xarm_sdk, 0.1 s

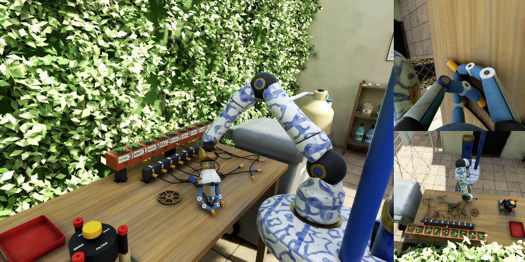R 392 121 15, -43 34 -83, 65 -52 -55, 14, tips 0 29 102, 9 0 142, -8 -1 142. Base. Camera -41 803 602, 58 -75 -32, -78 -62 4
arm.set_servo_cartesian([391.9, 120.7, 15.4, -146.4, 0.2, 51.4])
arm.set_gripper_position(84)
arm.move_thumb(0.0, 28.7, 102.2)
arm.move_index(8.7, 0.3, 142.3)
arm.move_middle(-7.7, -0.5, 142.1)
base.move(0.0, 0.0, 0.0)

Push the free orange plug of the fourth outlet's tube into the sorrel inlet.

arm.set_servo_cartesian([393.2, 119.4, 25.7, -146.4, 0.2, 50.9])
arm.set_gripper_position(82)
arm.move_thumb(0.0, 28.8, 102.1)
arm.move_index(-7.1, -0.5, 134.0)
arm.move_middle(8.4, -1.2, 132.9)
base.move(0.0, 0.1, 0.0)
